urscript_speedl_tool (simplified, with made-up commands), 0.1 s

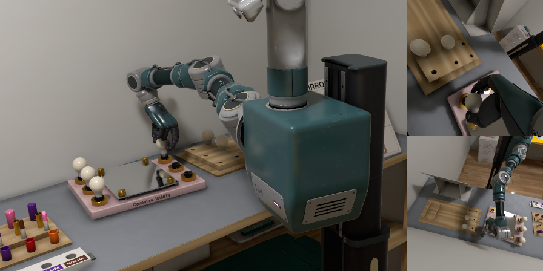R -172 582 1655, -21 97 14, 82 25 -51, 40, tips 14 17 124, 24 72 126, 6 71 126, -10 42 56, -22 42 50. Base. Camera 677, -2 32 95, 100 7 0

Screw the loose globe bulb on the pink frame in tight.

speedl(in_tool([0.001, -0.006, -0.002, 0.00, -0.45, -1.78]), a=5)
rq_move(131)
set_thumb([0.000, -0.029, 0.001])
set_index([-0.001, 0.048, 0.001])
set_middle([0.000, 0.052, 0.001])
set_ring([0.001, 0.005, 0.011])
set_little([-0.004, 0.000, 0.011])
set_base([0.000, 0.000, 0.00])
